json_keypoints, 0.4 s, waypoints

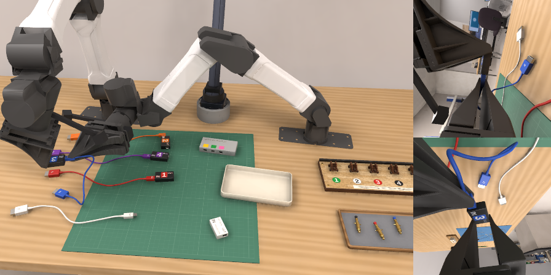R 392 -300 95, 13 -44 -89, 95 32 -2, 24. L 365 -251 91, 99 -9 -5, -5 4 -100, 7. Camera 921 162 610, -79 -16 -60, -19 98 0
{"right": {"points": [377.1, -247.1, 202.2, 371.7, -306.7, 95.9, 413.3, -292.7, 95.0]}, "left": {"points": [245.3, -240.0, 97.5, 364.0, -250.6, 78.1, 365.2, -251.6, 104.8]}}

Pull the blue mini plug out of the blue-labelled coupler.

{"right": {"points": [385.1, -264.5, 204.5, 387.2, -332.9, 104.5, 419.7, -323.2, 104.3]}, "left": {"points": [249.1, -230.9, 92.9, 368.6, -232.4, 77.7, 369.4, -233.6, 97.7]}}
